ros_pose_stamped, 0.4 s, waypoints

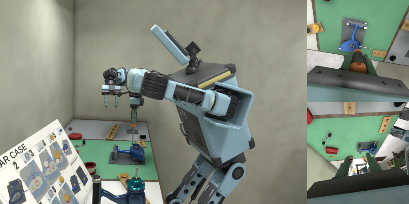R 470 -287 230, 2 56 -83, -100 2 -1, 48. L 383 -59 205, 0 0 -100, -24 -97 0, 32. Base. Camera 660 1098 540, -30 -93 -19, -95 30 7
right_pose: {position: {x: 0.4698, y: -0.2874, z: 0.2299}, orientation: {x: -0.672, y: 0.680, z: 0.203, w: 0.212}}
right_gripper: {position: 0.0481}
left_pose: {position: {x: 0.3828, y: -0.0592, z: 0.2047}, orientation: {x: 0.992, y: -0.123, z: 0.003, w: 0.002}}
left_gripper: {position: 0.0324}
base: {forward: 0.0000, left: 0.0000, turn_left: 0.000}

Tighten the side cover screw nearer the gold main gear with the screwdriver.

right_pose: {position: {x: 0.4698, y: -0.2875, z: 0.2296}, orientation: {x: -0.673, y: 0.678, z: 0.206, w: 0.208}}
left_pose: {position: {x: 0.3819, y: -0.0587, z: 0.1995}, orientation: {x: 0.958, y: 0.287, z: 0.003, w: -0.001}}
left_gripper: {position: 0.0000}
base: {forward: -0.0003, left: 0.0000, turn_left: 0.000}
